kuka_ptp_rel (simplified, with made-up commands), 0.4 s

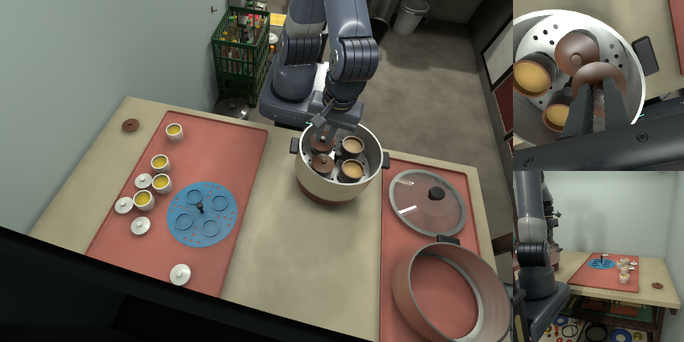R joints -21 13 99 -1 68 26, 390 122 211, -1 -1 -100, -10 -100 1, 14. Torso joints 476. Base. Camera 835 60 738, -50 -12 -86, -25 97 1

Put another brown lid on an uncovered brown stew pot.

PTP_REL {A1 -9.25, A2 8.92, A3 -7.41, A4 0.13, A5 -1.46, A6 8.68}
GRIP(0.0)
